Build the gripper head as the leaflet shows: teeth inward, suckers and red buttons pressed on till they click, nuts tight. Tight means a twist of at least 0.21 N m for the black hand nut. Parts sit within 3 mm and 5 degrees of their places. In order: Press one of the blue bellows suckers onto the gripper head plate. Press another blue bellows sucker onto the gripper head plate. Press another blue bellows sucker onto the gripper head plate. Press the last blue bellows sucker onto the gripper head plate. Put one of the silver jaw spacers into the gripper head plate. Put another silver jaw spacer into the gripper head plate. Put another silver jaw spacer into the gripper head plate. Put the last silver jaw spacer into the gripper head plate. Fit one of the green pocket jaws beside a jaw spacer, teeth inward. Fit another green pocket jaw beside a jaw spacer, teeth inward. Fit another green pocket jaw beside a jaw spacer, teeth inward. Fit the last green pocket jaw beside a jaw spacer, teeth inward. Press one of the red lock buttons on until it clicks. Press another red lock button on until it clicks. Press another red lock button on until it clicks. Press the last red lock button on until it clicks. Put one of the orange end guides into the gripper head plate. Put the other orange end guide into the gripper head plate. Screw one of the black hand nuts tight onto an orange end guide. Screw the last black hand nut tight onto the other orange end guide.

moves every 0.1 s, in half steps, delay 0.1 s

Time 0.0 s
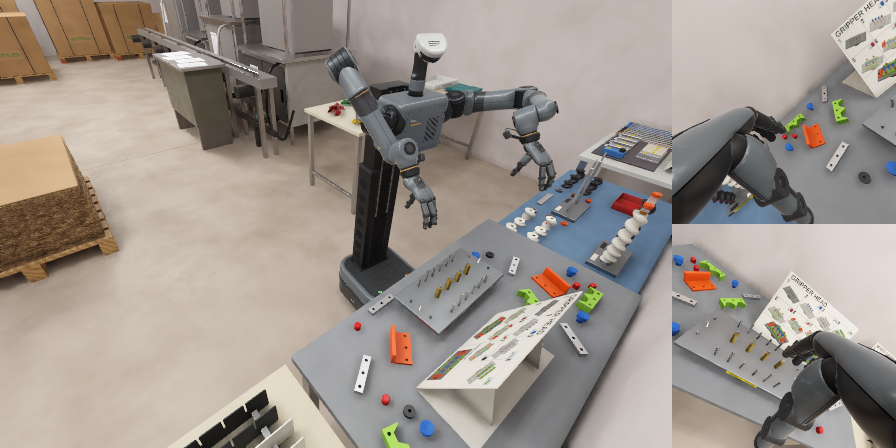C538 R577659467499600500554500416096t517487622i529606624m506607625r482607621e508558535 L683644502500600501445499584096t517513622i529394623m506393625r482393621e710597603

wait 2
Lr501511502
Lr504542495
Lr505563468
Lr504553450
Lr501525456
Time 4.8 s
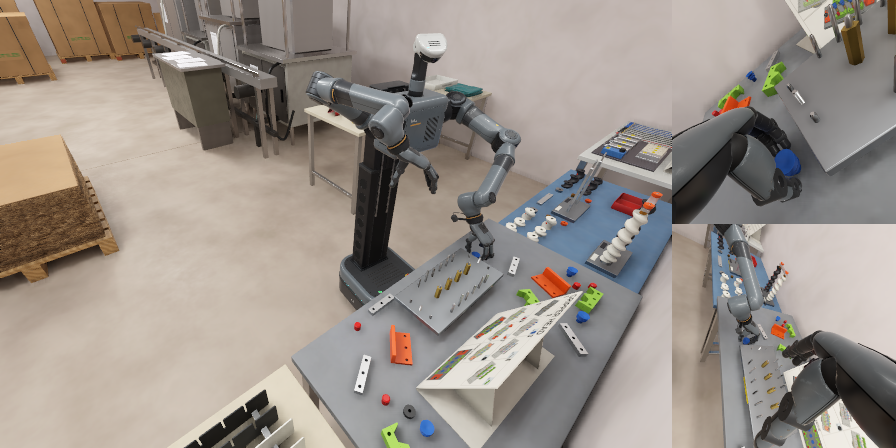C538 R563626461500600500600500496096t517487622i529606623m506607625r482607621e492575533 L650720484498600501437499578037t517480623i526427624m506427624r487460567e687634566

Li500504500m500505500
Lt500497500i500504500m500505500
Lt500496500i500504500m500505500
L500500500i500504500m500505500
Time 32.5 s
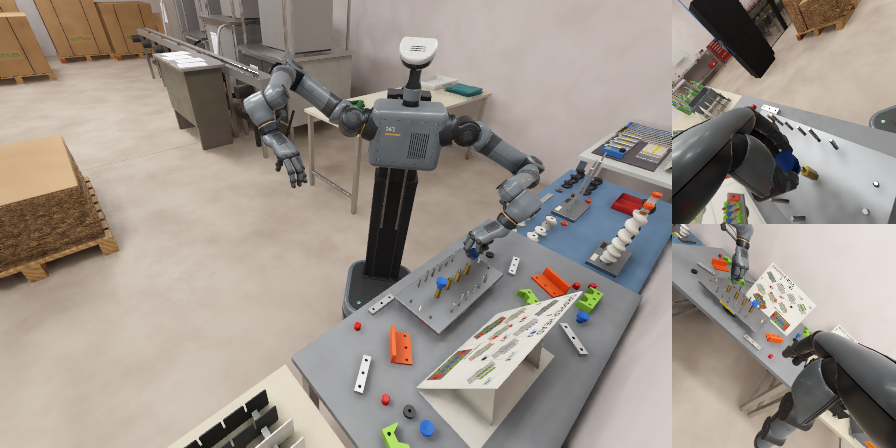C538 R468626474500600500572500431096t517487622i529606623m506607625r482607621e461574575 L627688450504600502599496516022t516474623i525435625m506435624r487458556e694644526

hold
hold
hold
L496508502500500502500
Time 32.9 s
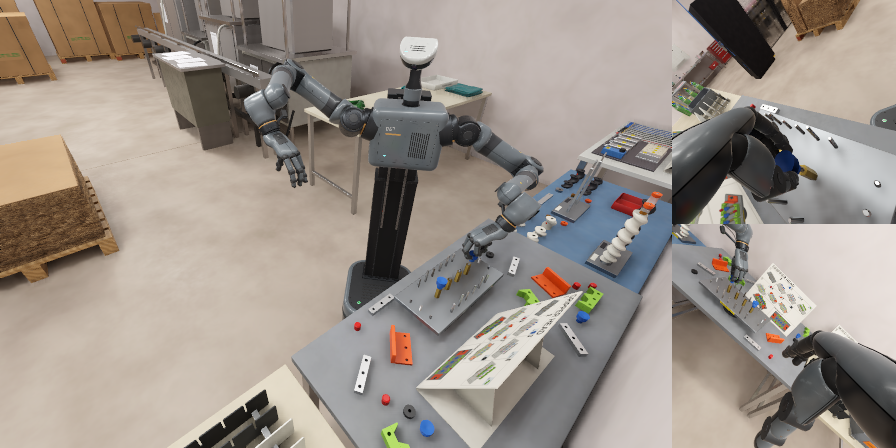C538 R468626474500600500572500431096t517487622i529606623m506607625r482607621e461574575 L627688450503600501599497516022t516474623i525435625m506435624r487458556e694645526

L496514504500502504500
L498514504
L500512502
L500514500
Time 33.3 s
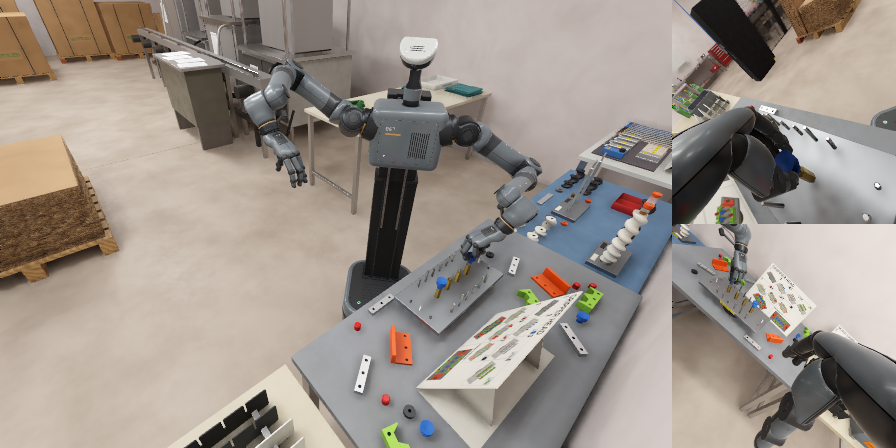C538 R468626474500600500572500431096t517487622i529606623m506607625r482607621e461574575 L626691450502600501599498515022t516474623i525435625m506435624r487458556e693646527

L500514500
hold
L500502500
hold
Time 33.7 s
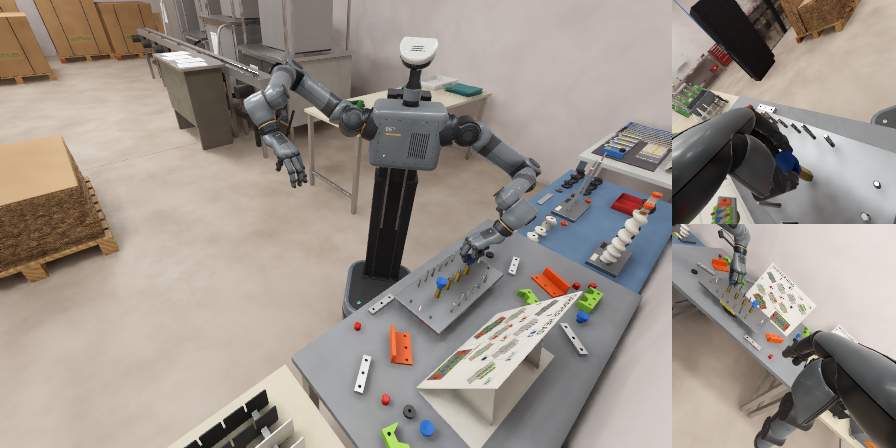C538 R468626474500600500572500431096t517487622i529606623m506607625r482607621e461574575 L626693450502600501599498515022t516474623i525435625m506435624r487458556e693647527

hold
L500504500
L500510500
L500514500
L500520502
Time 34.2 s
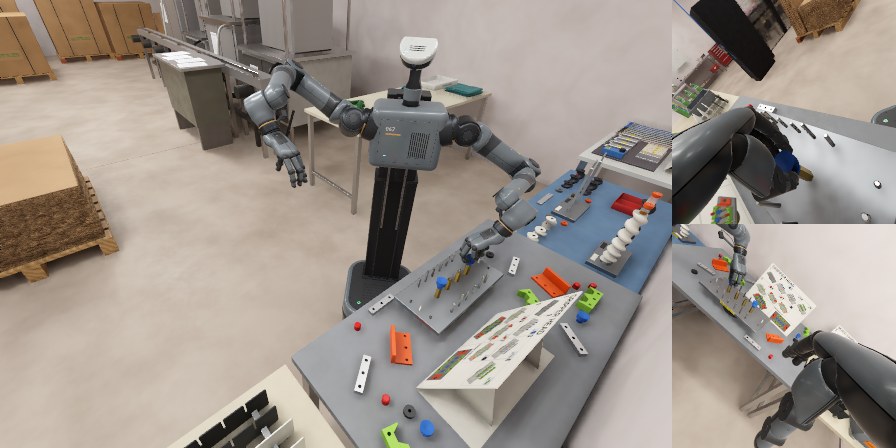C538 R468626475500600500572500431096t517487622i529606623m506607625r482607621e461574575 L626693450502600501599498515022t516474623i525435624m506435624r487458556e693647527

L500520500
hold
hold
L502506500
L502496502
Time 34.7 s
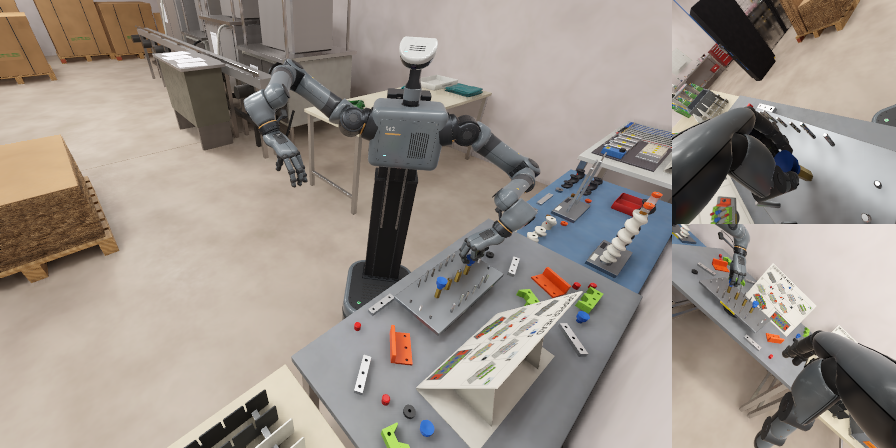C538 R468626475500600500572500431096t517487622i529606623m506607625r482607621e461574575 L626694450502600501599498515022t517474623i525436624m506436624r487458556e693647527

L500494500
hold
L500496502
hold
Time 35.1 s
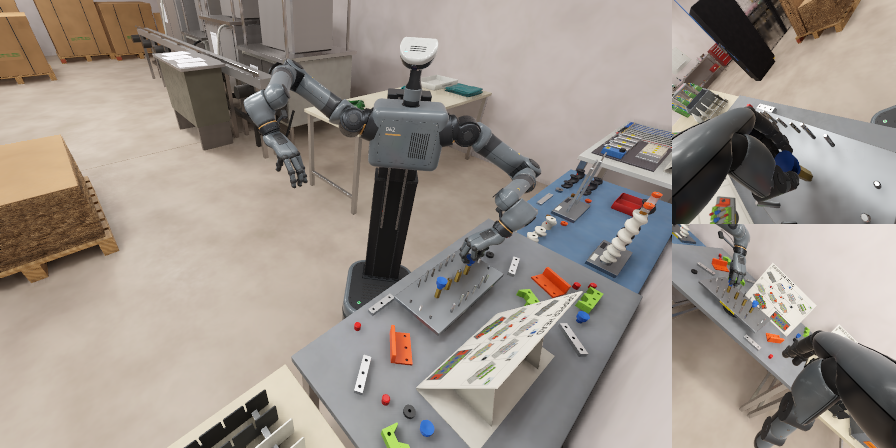C538 R468626474500600500572500431096t517487622i529606623m506607625r482607621e461574575 L626693450502600501599498515022t517474623i525436624m506435624r487458556e693647527

Lt503482495i499509497m500508497r500499500
Lt501494499i500503499m500503499
Lt500501500i500499500m500499500r500501500
Lt500501500i500499500m500499500r500501500
Lt500502500i500498500m500498500
Lt500502500i500498500m500498500
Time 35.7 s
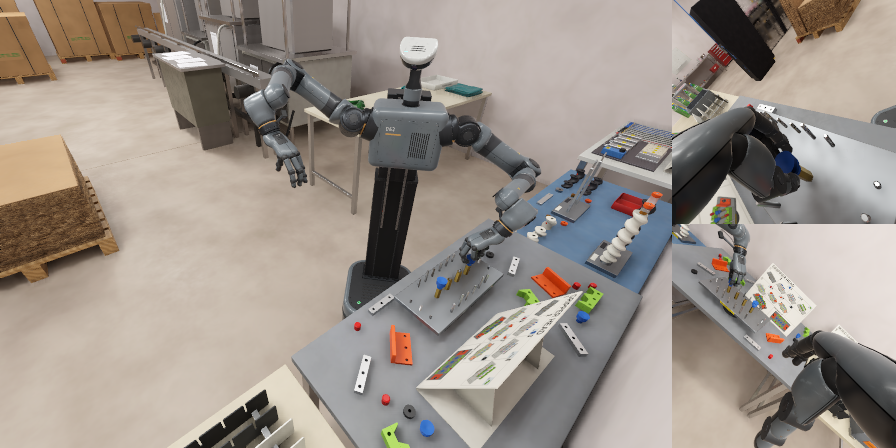C538 R468626474500600500572500431096t517487622i529606623m506607625r482607621e461574575 L626693450502600501599498515027t517477624i525433625m506433625r487458556e693647527

Lt500505500i501494500m500494500r500500502
Lt500509500i501489500m500488500r500501505
Li501490500m500490500r500501505
Lt500505500r500501506
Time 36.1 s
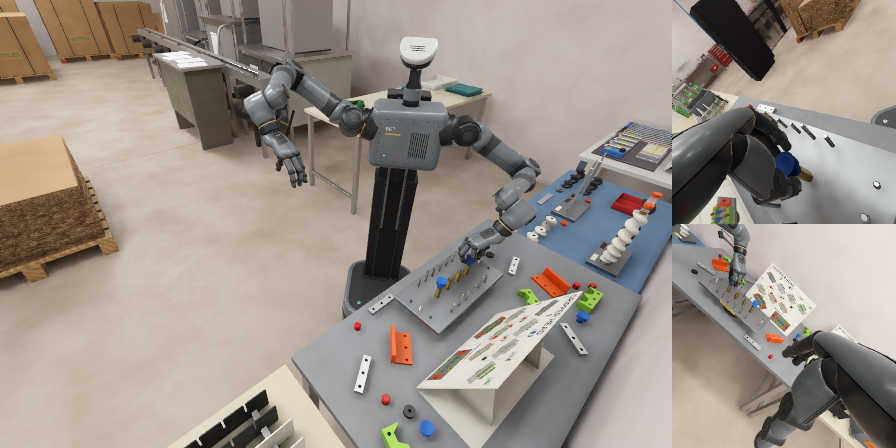C538 R468626474500600500572500431096t517487622i529606623m506607625r482607621e461574575 L626693450502600501599498515046t517485624i526423625m506422625r487459561e693647527

Lr500501506
Li500499500
L500496500
L500476500
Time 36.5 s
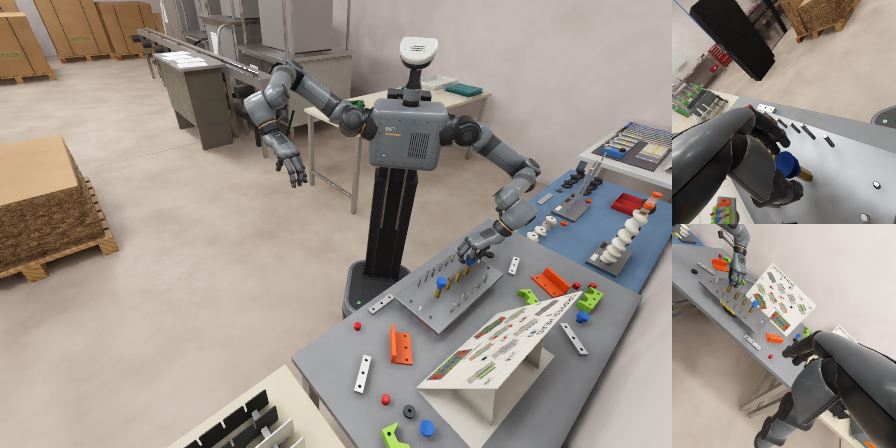C538 R468626474500600500572500431096t517487622i529606623m506607625r482607621e461574575 L626693450502600501599498515048t517486624i526421625m506421625r487460566e693647527

L504454498500496500500
L524450491500486500500
L544462479500474500500
L557478473502468500500
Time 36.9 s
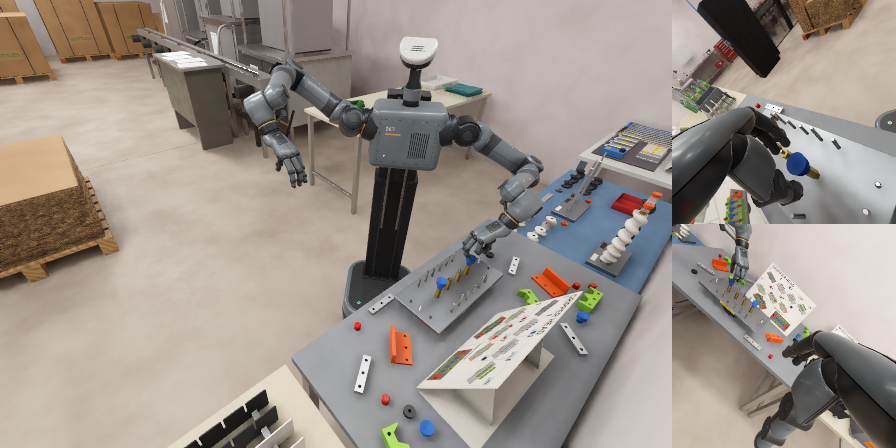C538 R467626474500600500572500431096t517487622i529606623m506607625r482607621e461574575 L631684448502600501597498525048t517486624i526421625m506421625r487460566e695643528

L561490471500464500500
L561498471500464500500
L561500473500464500500
L561502473500464500500
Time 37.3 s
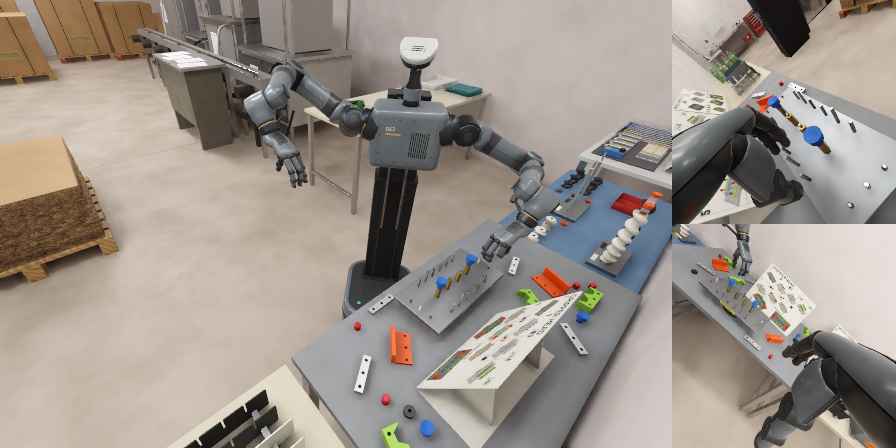C538 R468626474500600500572500431096t517487622i529606623m506607625r482607621e461574575 L644682442501600502587498550048t517486624i526421625m506421625r487460566e697642533

L559504471500464500500
L561506471500464500500
L561508471498464500500
L561510471498464500500
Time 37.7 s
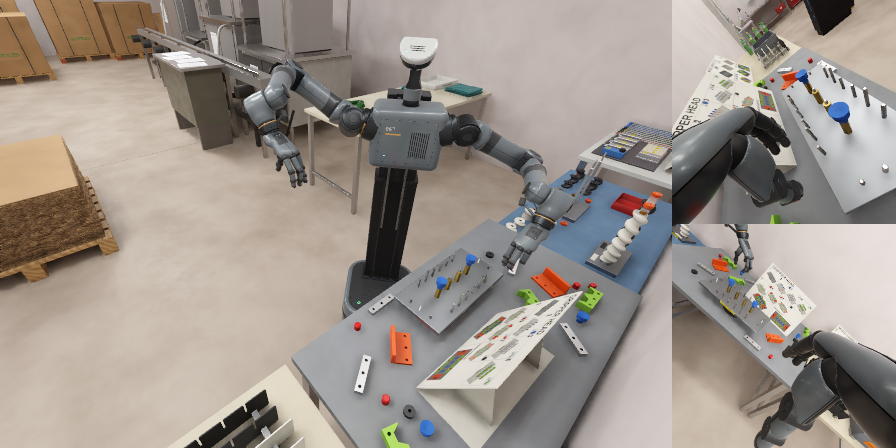C538 R468626474500600500572500431096t517487622i529606623m506607625r482607621e461574575 L657683436500600502570498571048t517486624i526421625m506421625r487460566e697642536

L559510471500464500500
L559510473500464500500
L561510471498464498500
L561514471500464498500
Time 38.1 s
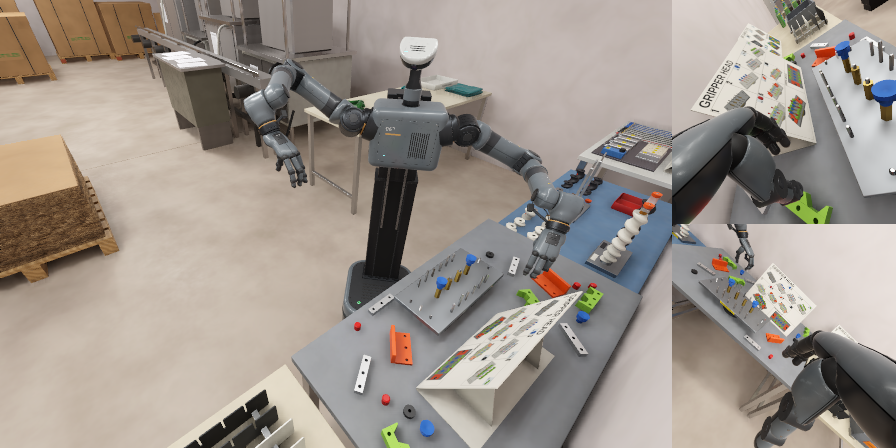C538 R468626474500600500572500431096t517487622i529606623m506607625r482607621e461574575 L672686429500600502545499589048t517486624i526421625m506421625r487460566e697643537

L559514471500464500500
L559516473498464500500
L561516473498464498500
L561518473500464498500
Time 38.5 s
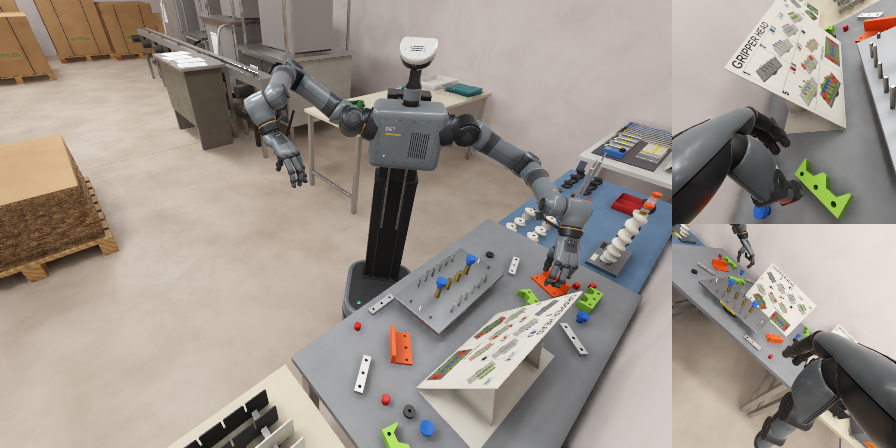C538 R468626474500600500572500431096t517487622i529606623m506607625r482607621e461574575 L683689424499600501523499597048t517486624i526421625m506421625r487460566e696644535

L559518471500464500500
L559522471498464500500
L559524471498464498500
L561526471500462498500
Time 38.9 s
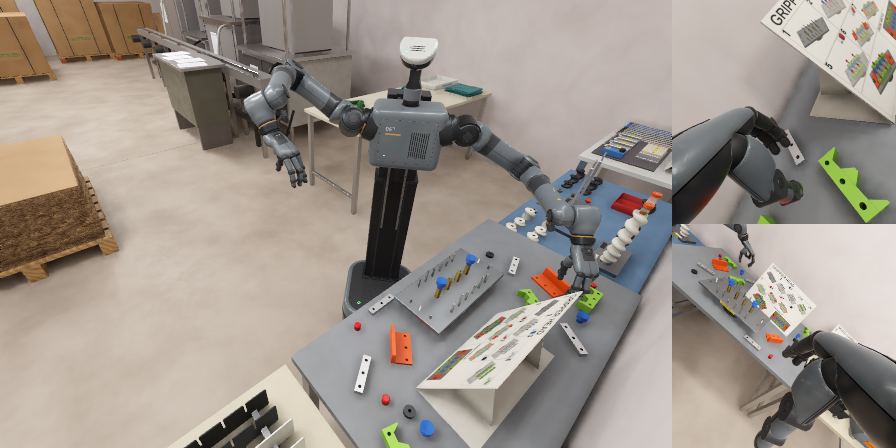C538 R468626474500600500572500431096t517487622i529606623m506607625r482607621e461574575 L698694417499600501493499600048t517486624i526421625m506421625r487460566e694647531

L561528471500464498500
L559536471498464498500
L557542473498464498500
L549548477500470500500
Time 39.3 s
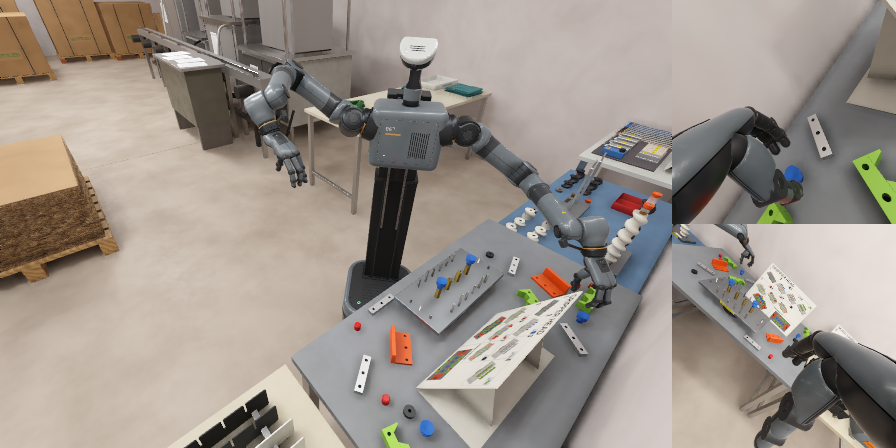C538 R468626474500600500572500431096t517487622i529606623m506607625r482607621e461574575 L709701412499600501469499595048t517486624i526421625m506421625r487460566e690651524

L536552483500478500500
L518550490498488498500
L506540496
L500524500
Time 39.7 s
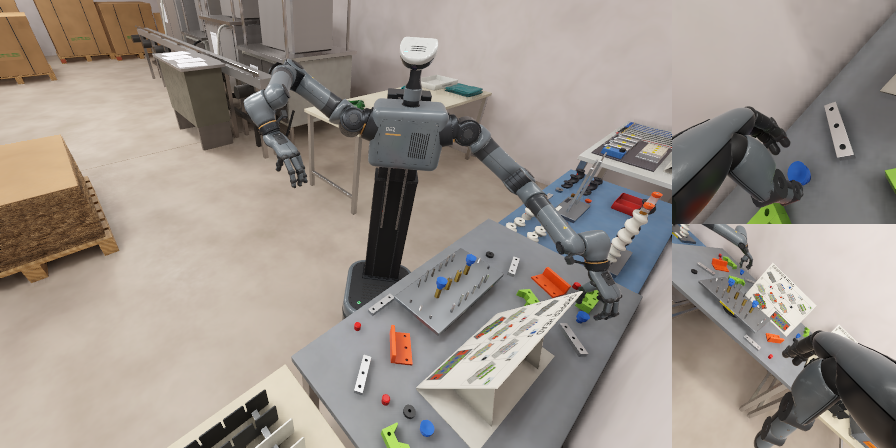C538 R468626474500600500572500431096t517487622i529606623m506607625r482607621e461574575 L714711410499600500460499591048t517486624i526421625m506421625r487460566e686654519

hold
hold
hold
L502510504502498500500
L504522508
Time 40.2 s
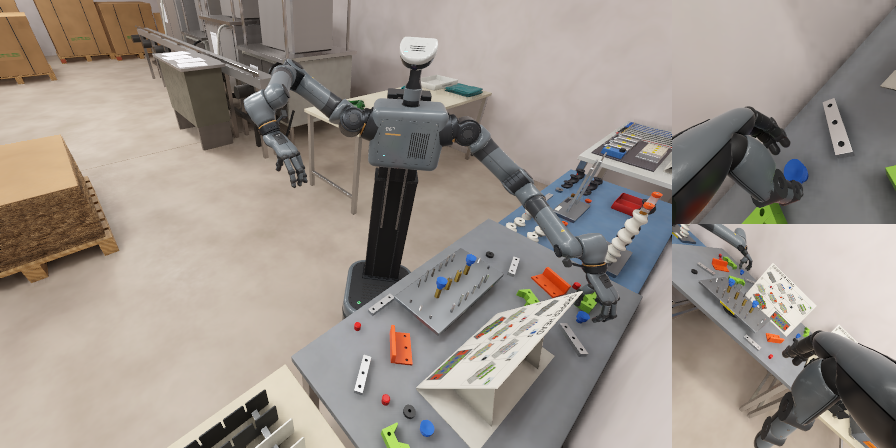C538 R468626474500600500572500431096t517487622i529606623m506607625r482607621e461574575 L715712410500600500460500591048t517486624i526421625m506421625r487460566e685655519

L504528506
L502528502
L500522500
L498514500
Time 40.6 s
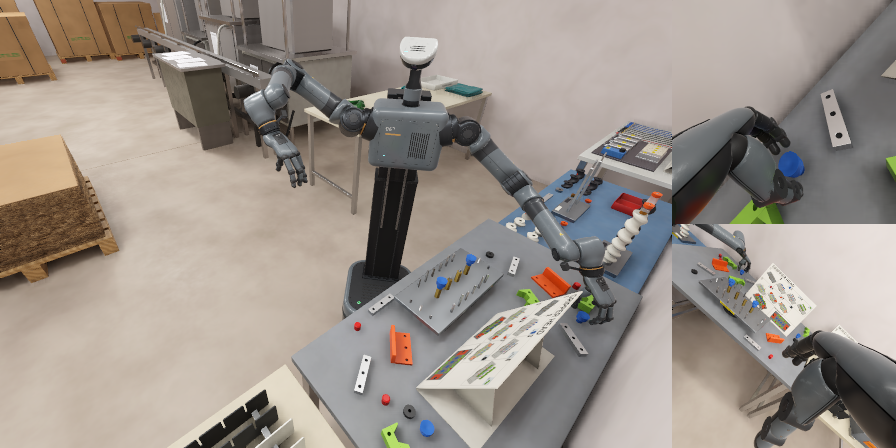C538 R468626474500600500572500431096t517487622i529606623m506607625r482607621e461574575 L715718411499600501459499591048t517486624i526421625m506421625r487460566e684656519

L500508500
L500502500
hold
hold
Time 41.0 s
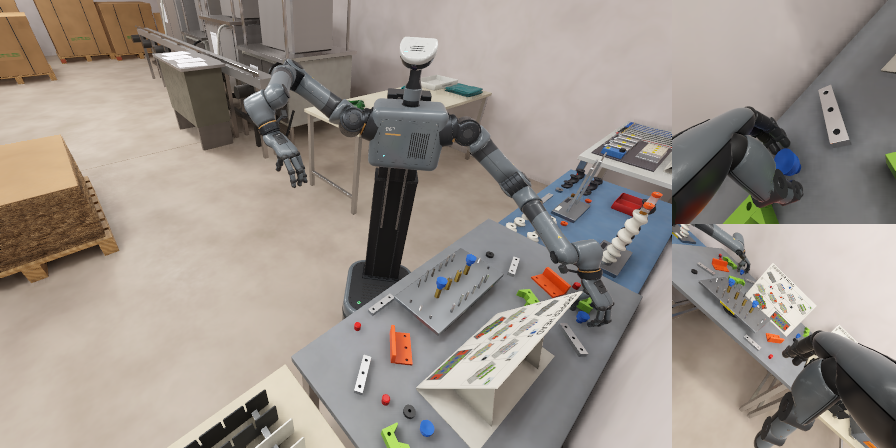C538 R468626474500600500572500431096t517487622i529606623m506607625r482607621e461574575 L715720411500600501459499591048t517486624i526421625m506421625r487460566e683657518

Lt500497500i500503500m500503500
Lt500494500i500505500m500505500
Lm500505500
Lt500495500i500505500m500505500
Lt500496500i500505500m500505500
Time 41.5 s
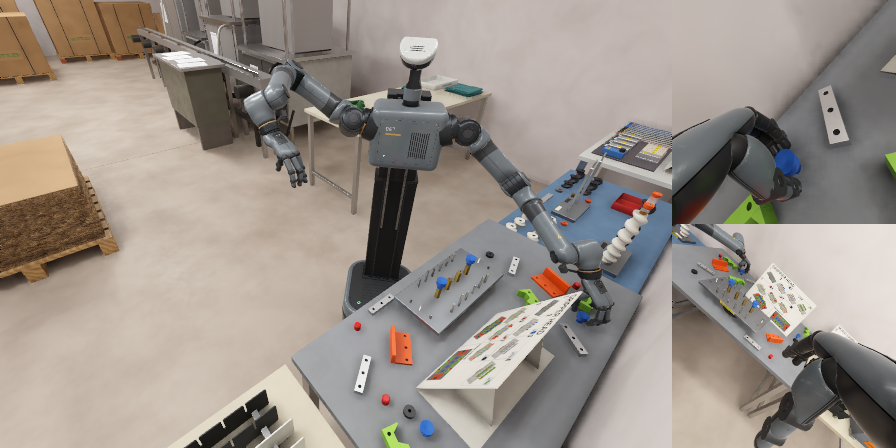C538 R468626474500600500572500431096t517487622i529606623m506607625r482607621e461574575 L715720411500600501459499591036t517480624i526427625m506427625r487460566e683657518

Lt500496500i500505500m500505500
Lt500496500i500505500m500505500
Lt500495500i500505500m500505500
Lt500495500i500505500m500505500
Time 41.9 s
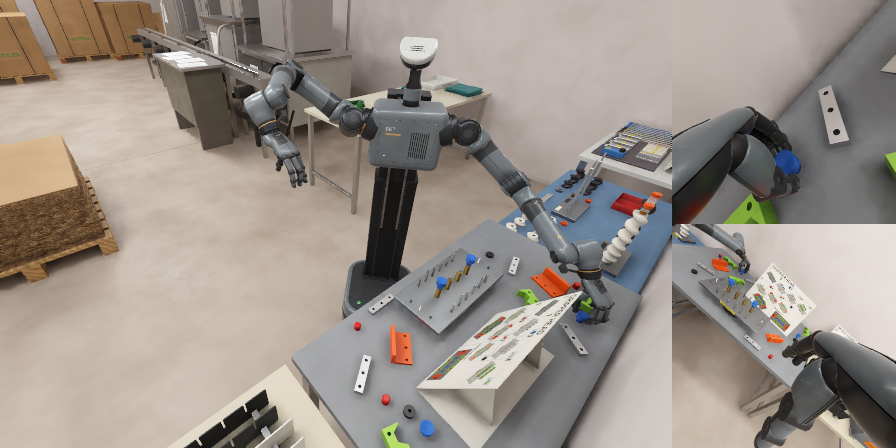C538 R468626474500600500572500431096t517487622i529606623m506607625r482607621e461574575 L715720411500600501459499591027t517476624i525432625m506432625r487460566e683657518

Lt500499500i500502500m500505500
Lt501492498i500504499m500504498
Lt502482495i499507498m500507497r500500497
Lt503474492i499511497m500510495
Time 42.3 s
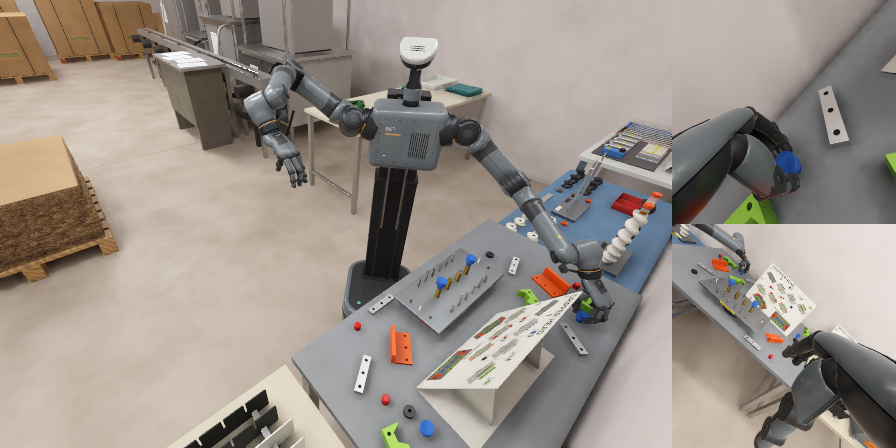C538 R468626474500600500572500431096t517487622i529606623m506607625r482607621e461574575 L715720411500600501459499591023t517474623i525434625m506434625r487460565e684657518

Lt502477493r500500497
L500496500t502477492i499513496m500512495r500500497
L500486500t502477493r500500497
L500476500r500500497
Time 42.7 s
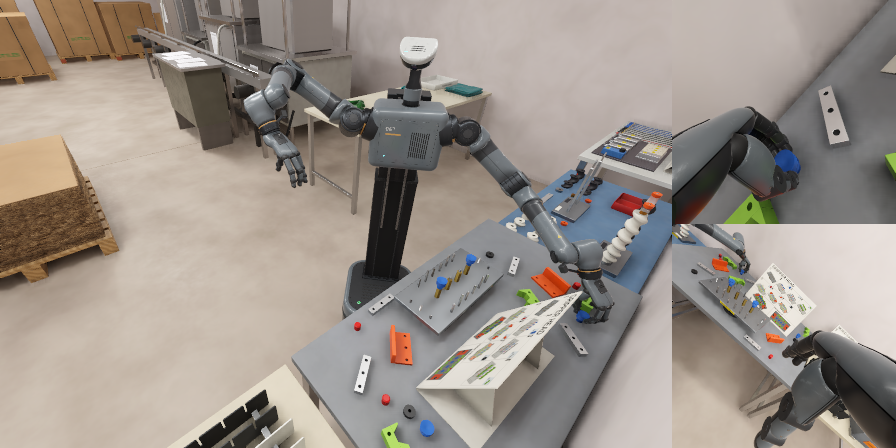C538 R468626474500600500572500431096t517487622i529606623m506607625r482607621e461574575 L715718411500600501459499591022t517473623i525434625m506435624r487460562e684656519

L500458500
L500446500r500499497
L502462502
hold
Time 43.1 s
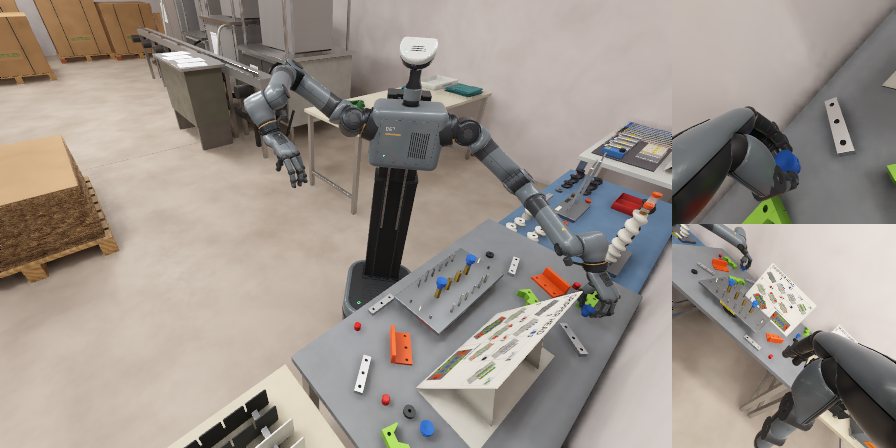C538 R468626474500600500572500431096t517487622i529606623m506607625r482607621e461574575 L715710411500600501459499591022t517473623i525434625m506435624r487459558e686654520

L500498500r500499499
hold
L498496500
L488478502r500499499
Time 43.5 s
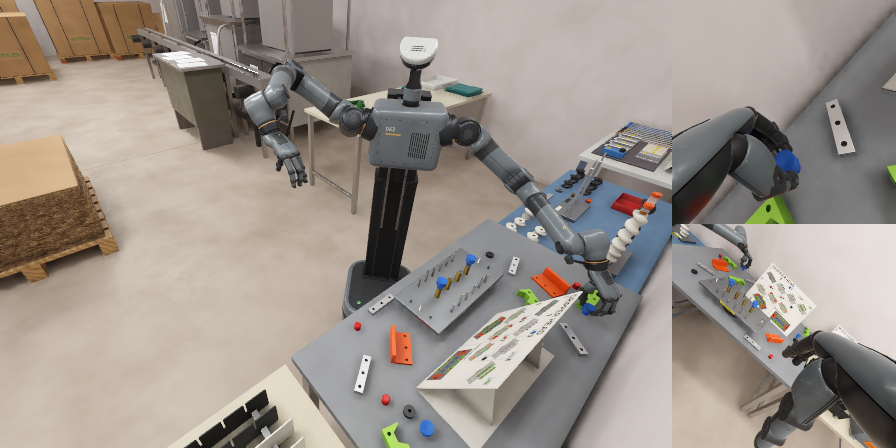C538 R468626474500600500572500431096t517487622i529606623m506607625r482607621e461574575 L715709411500600501459499591022t517473623i525434625m506435624r487458557e686654520

L474458505500502500500e516488516
L450448511500504500500
L426448516500506500500
L410454518500506502500
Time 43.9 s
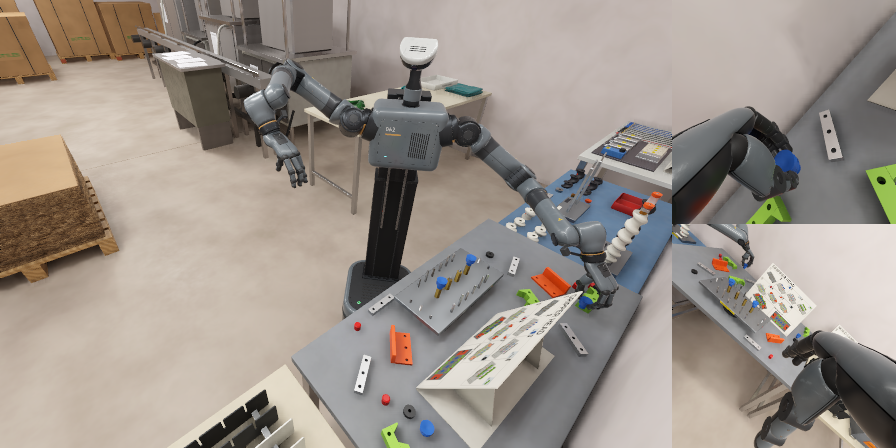C538 R468626474500600500572500431096t517487622i529606623m506607625r482607621e461574575 L705699413500600500461500592022t517473623i525434625m506435624r486458557e689652525

L402462520502506502500
L398466520502508502500
L396470520502508500500
L394474520502508500500
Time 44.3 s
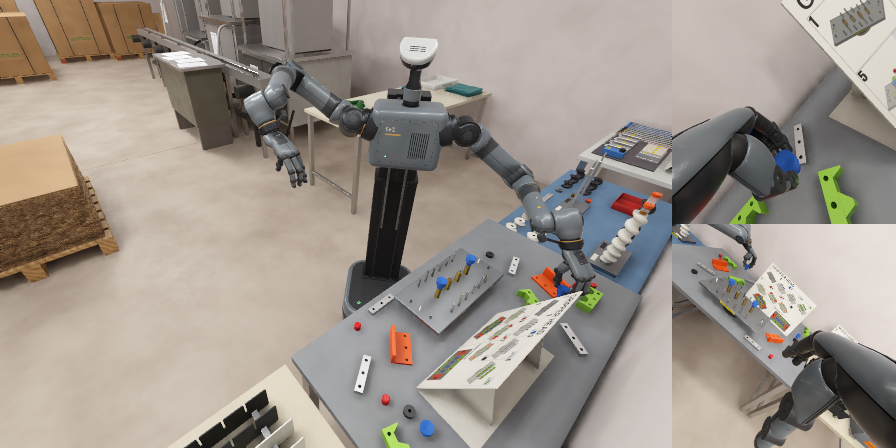C538 R468626474500600500572500431096t517487622i529606623m506607625r482607621e461574575 L683692417500600501466499594022t517473623i525434625m506435624r486458557e689654528

L394478520502508502500e494506494
L394478520502508502500
L394480520502508502500
L394482520502508502500
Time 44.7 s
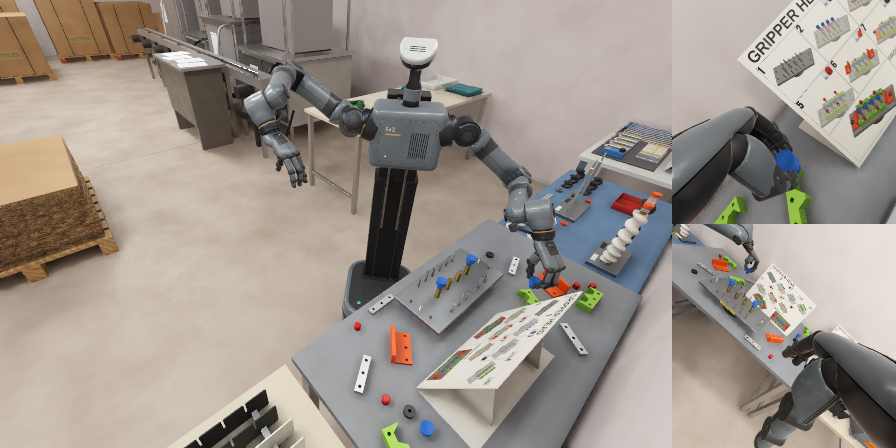C538 R468626474500600500572500431096t517487622i529606623m506607625r482607621e461574575 L660687421499600502471498596022t517473623i525434625m506435624r486458557e687656526

L393484522502508502500
L391486522502508502500
L394488520502508500500
L394490520502508500500
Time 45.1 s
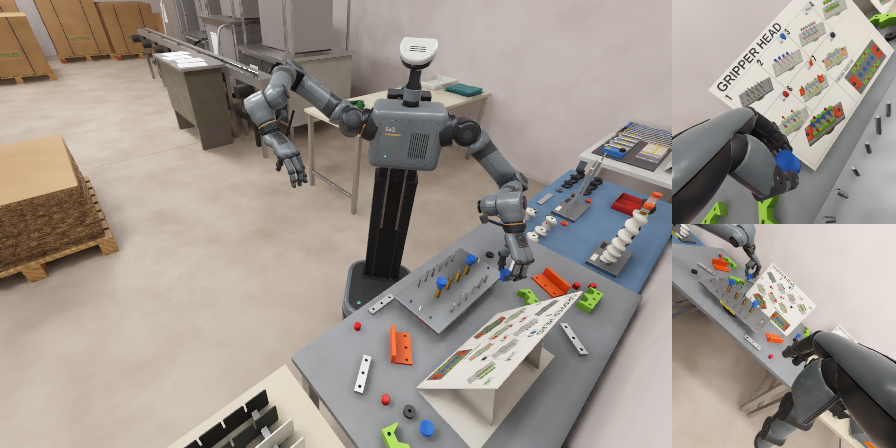C538 R468626474500600500572500431096t517487622i529606623m506607625r482607621e461574575 L634684426499600503477497597022t517473623i525434625m506435624r486458557e682660520

L394492520500506502500
L394496520500506502500e461514461
L398498520502508502500e459510459
L412502518502508500500
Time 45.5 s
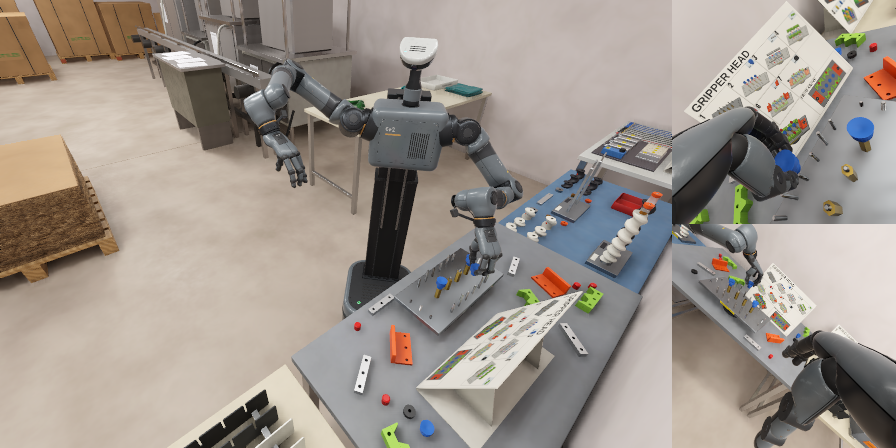C538 R468626474500600500572500431096t517487622i529606623m506607625r482607621e461574575 L614683429498600503482496598022t517473623i525434625m506435624r486458557e673663511

L430510514
L456522507500502502500
L480530504500502502500
L496522502
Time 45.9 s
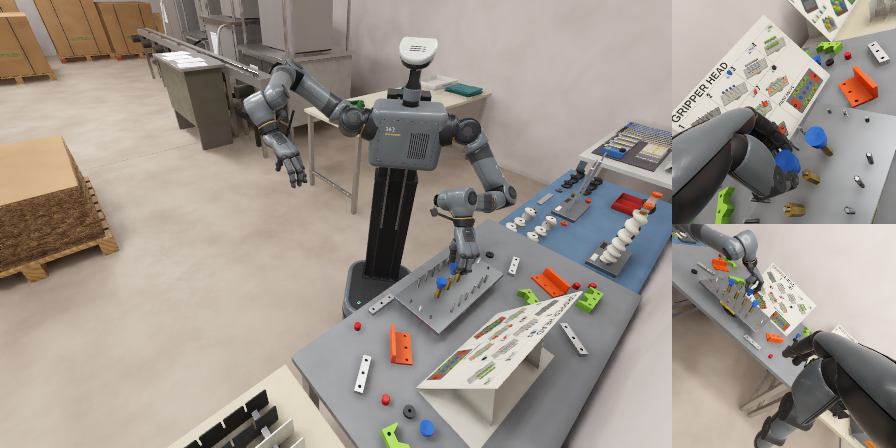C538 R467626474500600500572500431096t517487622i529606623m506607625r482607621e461574575 L604687431498600504484496599022t517473623i525434625m506435624r486458557e668665509

hold
hold
hold
L500506500
L500512502
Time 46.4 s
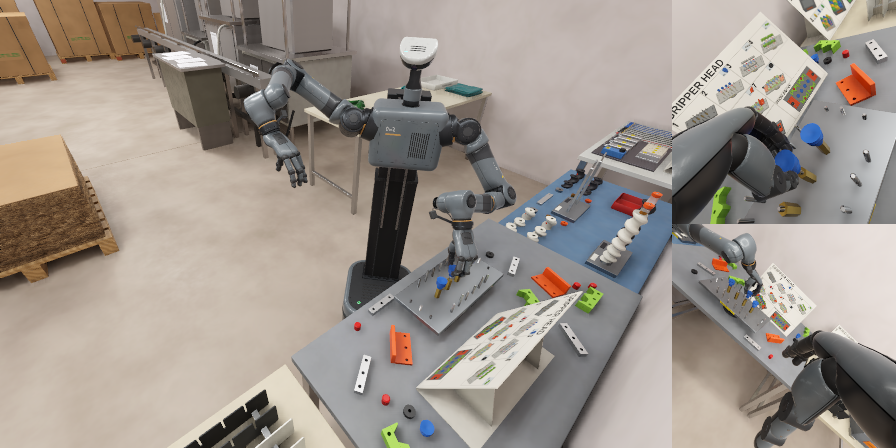C538 R468626474500600500572500431096t517487622i529606623m506607625r482607621e461574575 L604688431498600504484496599022t517473623i525434625m506435624r486458557e668666509

L502514502502500500500
L502512500
L500512500
L498512500
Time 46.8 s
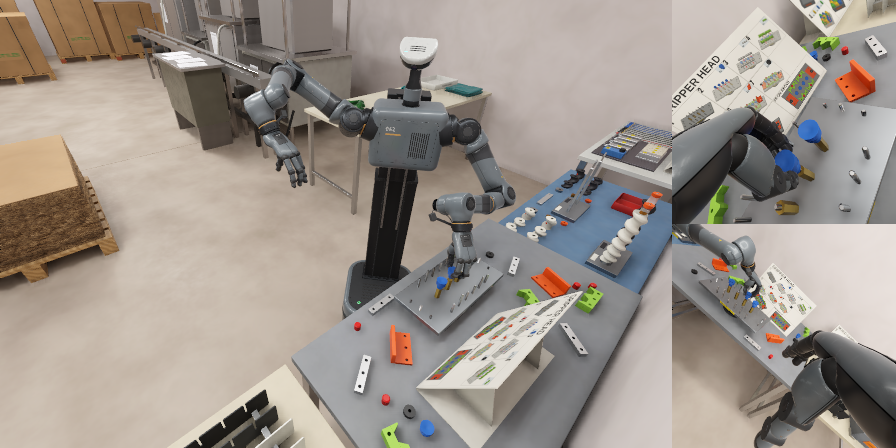C538 R468626474500600500572500431096t517487622i529606623m506607625r482607621e461574575 L604691431498600505484495599022t517473623i525434625m506435624r486458557e668666510

L500508500
hold
hold
hold
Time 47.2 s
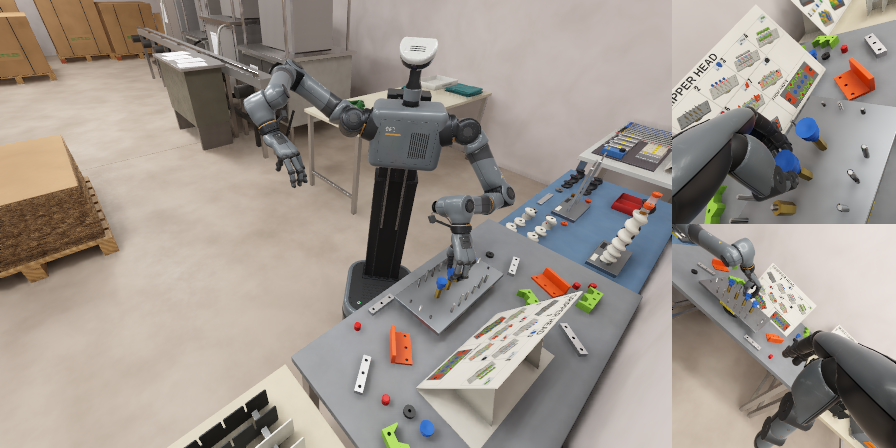C538 R468626474500600500572500431096t517487622i529606623m506607625r482607621e461574575 L604692431498600504484495599022t517473623i525434625m506435624r486458557e668667510

L500506502
L500510502
L500514500
L500518500
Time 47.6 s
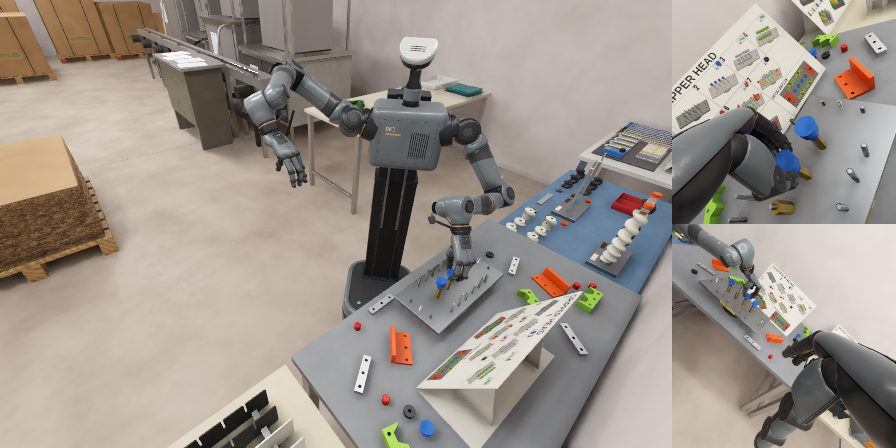C538 R468626474500600500572500431096t517487622i529606623m506607625r482607621e461574575 L604693432498600504484496599022t517473623i525434624m506435624r486458557e668667511

L500518500
hold
Lm500510497
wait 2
L500504500
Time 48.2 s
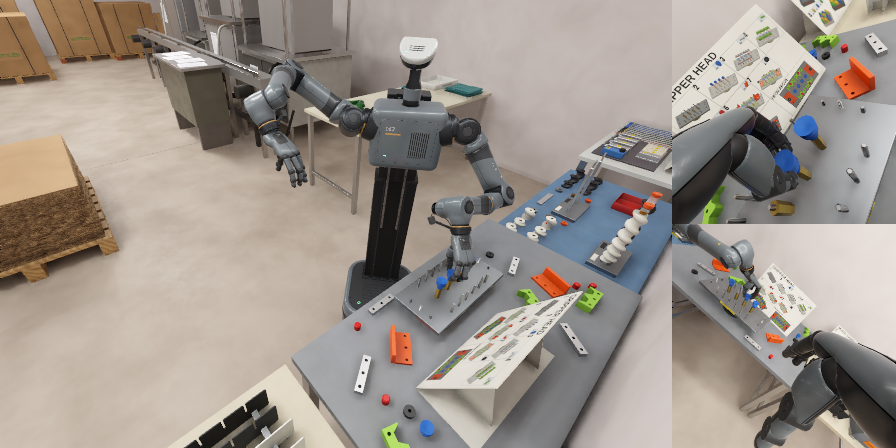C538 R468626475500600500572500431096t517487622i529606623m506607625r482607621e461574575 L604694432498600503484496599022t516473623i525435624m506435624r486458557e668667511

L500496500
L500494500
hold
hold
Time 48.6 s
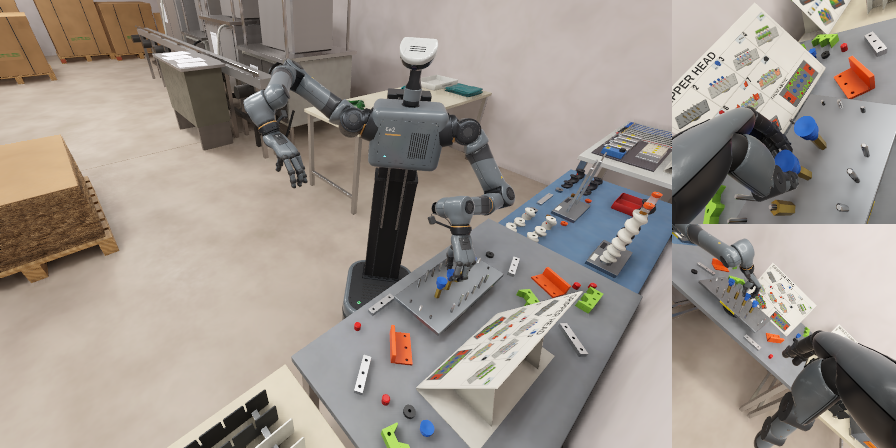C538 R468626474500600500572500431096t517487622i529606623m506607625r482607621e461574575 L604693432498600504484495599022t516473623i525434624m506435624r486458557e668667511

hold
Rr500499500
Rr502480501
Rr504448488
Rr505437459
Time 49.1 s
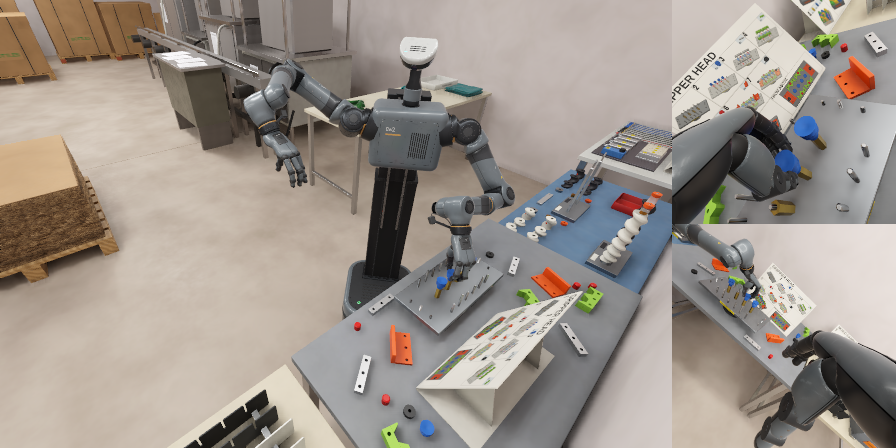C538 R468626474500600500572500431096t517487622i529606623m506607625r485570617e461574575 L604693432498600504484495599022t516473623i525434624m506435624r486458557e668667511

Rr503457448
Rr501484459
hold
Rr500500494
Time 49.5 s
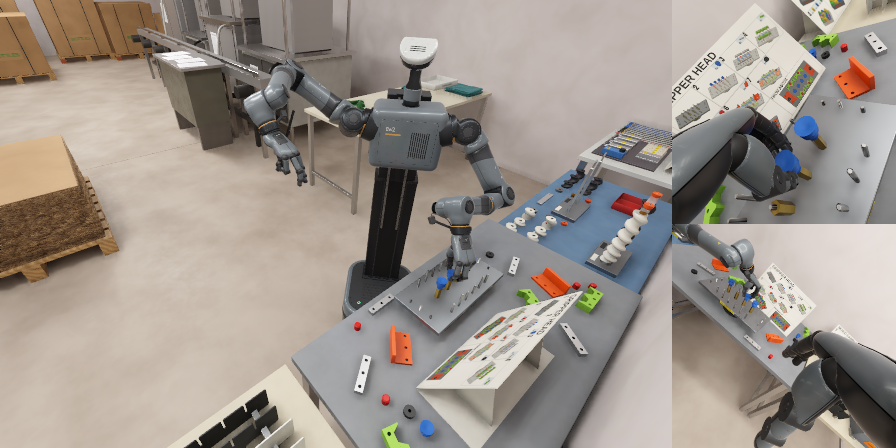C538 R468626474500600500572500431096t517487622i529606623m506607625r487540569e461574575 L604693432498600504484495599022t516473623i525434624m506435624r486458557e668667511

Lt503482495i499510497m500508497
Lt501494499i500503499m500503499
Lt500501500i500499500m500499500
Lt500501500i500499500
Lt500501500i500498500m500498500
